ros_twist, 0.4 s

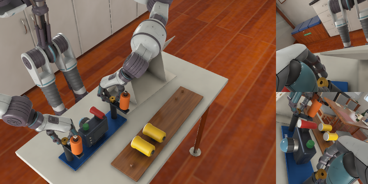R 479 -369 155, 0 0 -100, 69 73 0, 21, tips 20 36 153, 34 78 154, 9 77 154. L 479 -68 155, 0 0 -100, 85 53 0, 20, tips 22 -36 152, 34 -76 153, 8 -78 154. Base. Camera 1124 -718 1080, -43 57 -70, 80 60 0

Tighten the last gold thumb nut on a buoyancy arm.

right_twist: {linear: {x: 0.000, y: -0.002, z: 0.001}, angular: {x: 0.00, y: 0.00, z: 0.54}}
right_gripper: {position: 0.026}
right_thumb: {thumb_x: -0.001, thumb_y: -0.009, thumb_z: 0.001}
right_index: {index_x: 0.000, index_y: 0.010, index_z: 0.000}
right_middle: {middle_x: 0.000, middle_y: 0.011, middle_z: 0.000}
left_twist: {linear: {x: 0.002, y: 0.001, z: 0.000}, angular: {x: 0.01, y: 0.00, z: 0.54}}
left_gripper: {position: 0.024}
left_thumb: {thumb_x: 0.000, thumb_y: 0.007, thumb_z: 0.001}
left_index: {index_x: 0.000, index_y: -0.008, index_z: 0.000}
left_middle: {middle_x: 0.000, middle_y: -0.008, middle_z: 0.001}
cmd_vel: {linear: {x: 0.000, y: 0.000}, angular: {z: 0.000}}
